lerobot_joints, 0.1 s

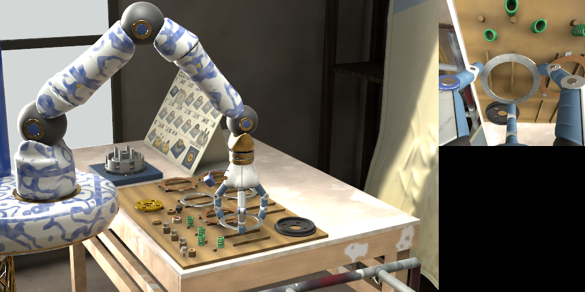R joints 20 40 14 103 -14 38 -75, 523 -71 54, 1 0 -100, 22 98 0, 102, tips 0 -61 147, 49 28 146, -51 29 147. Torso joints 531. Base. Camera 144 -1590 708, 20 94 -29, 98 -21 1
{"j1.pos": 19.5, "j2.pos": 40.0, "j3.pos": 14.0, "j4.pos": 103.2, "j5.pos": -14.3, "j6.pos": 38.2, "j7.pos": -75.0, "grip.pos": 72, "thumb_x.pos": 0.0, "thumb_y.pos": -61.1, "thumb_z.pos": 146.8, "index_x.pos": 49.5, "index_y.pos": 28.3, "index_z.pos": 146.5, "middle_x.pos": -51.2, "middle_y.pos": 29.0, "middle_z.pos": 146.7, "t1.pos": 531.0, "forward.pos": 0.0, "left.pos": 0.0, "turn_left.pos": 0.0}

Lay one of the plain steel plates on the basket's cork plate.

{"j1.pos": 14.6, "j2.pos": 35.8, "j3.pos": 14.3, "j4.pos": 109.2, "j5.pos": -13.8, "j6.pos": 36.4, "j7.pos": -69.4, "grip.pos": 62, "thumb_x.pos": 0.0, "thumb_y.pos": -58.2, "thumb_z.pos": 147.4, "index_x.pos": 44.4, "index_y.pos": 25.3, "index_z.pos": 146.7, "middle_x.pos": -47.1, "middle_y.pos": 27.0, "middle_z.pos": 146.6, "t1.pos": 531.0, "forward.pos": -0.1, "left.pos": 0.0, "turn_left.pos": 0.0}
